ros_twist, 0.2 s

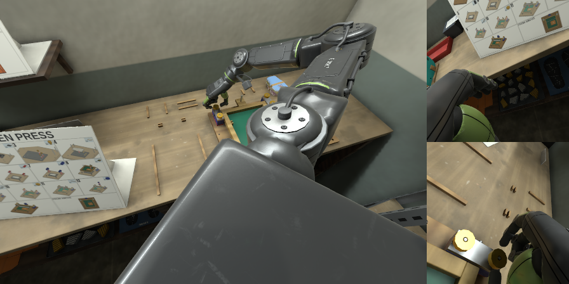R 325 -496 866, 0 0 -100, 69 72 0, 21, tips 15 22 106, 17 72 108, 6 44 68, -10 40 61, -22 39 55. L 330 356 969, -1 -1 -100, -91 42 0, 96, tips 15 12 123, 21 -106 124, 4 -106 125, -13 -107 122, -28 -104 102. Base. Head -57 57. Camera 58 -60 1379, 29 -45 -84, -84 -54 0

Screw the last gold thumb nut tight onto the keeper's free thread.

right_twist: {linear: {x: -0.055, y: 0.048, z: 0.047}, angular: {x: 0.00, y: 0.00, z: 0.10}}
right_gripper: {position: 0.023}
right_thumb: {thumb_x: 0.000, thumb_y: 0.000, thumb_z: 0.000}
right_index: {index_x: 0.000, index_y: 0.000, index_z: 0.000}
right_middle: {middle_x: 0.000, middle_y: -0.001, middle_z: 0.018}
right_ring: {ring_x: 0.000, ring_y: 0.000, ring_z: 0.000}
right_little: {little_x: 0.000, little_y: 0.004, little_z: 0.006}
left_twist: {linear: {x: 0.000, y: 0.000, z: 0.000}, angular: {x: 0.00, y: 0.00, z: 0.00}}
left_gripper: {position: 0.096}
left_thumb: {thumb_x: 0.000, thumb_y: 0.000, thumb_z: 0.000}
left_index: {index_x: 0.000, index_y: 0.000, index_z: 0.000}
left_middle: {middle_x: 0.000, middle_y: 0.000, middle_z: 0.000}
left_ring: {ring_x: 0.000, ring_y: 0.000, ring_z: 0.000}
left_little: {little_x: 0.000, little_y: 0.000, little_z: 0.000}
cmd_vel: {linear: {x: 0.000, y: 0.000}, angular: {z: 0.00}}
head: {pan: 0.00, tilt: 0.00}
